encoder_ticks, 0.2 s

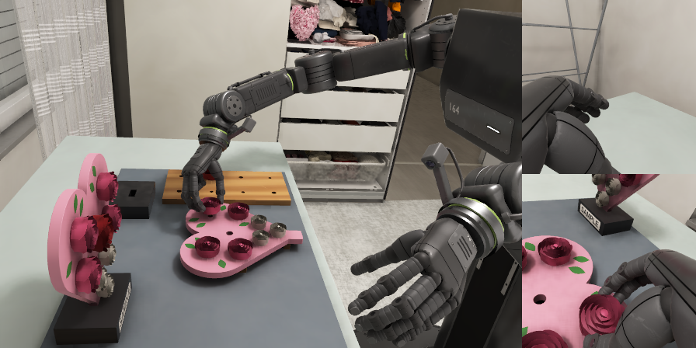R joints 67 29 -79 69 96 -43 4, 607 -47 69, -24 38 -89, 84 54 0, 34, tips 12 17 104, 21 63 105, 5 64 105, -8 35 47, -18 35 43. L joints -5 29 11 139 -3 -74 86, 484 360 211, 77 -15 -61, -38 -88 -27, 81, tips 13 10 103, 18 -89 104, 3 -90 105, -11 -90 102, -24 -88 86. Torso joints 669. Base. Camera 653 646 480, -18 -88 -44, -98 16 8
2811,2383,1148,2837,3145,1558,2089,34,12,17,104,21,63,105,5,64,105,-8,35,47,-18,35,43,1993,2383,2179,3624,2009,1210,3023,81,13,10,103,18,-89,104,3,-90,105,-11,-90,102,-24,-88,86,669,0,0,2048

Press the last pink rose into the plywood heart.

2803,2376,1149,2825,3146,1562,2079,19,16,45,95,18,48,102,5,49,100,-8,35,47,-18,35,42,1993,2383,2179,3624,2009,1210,3023,81,13,10,103,18,-89,104,3,-89,105,-11,-90,102,-24,-88,86,669,0,0,2048
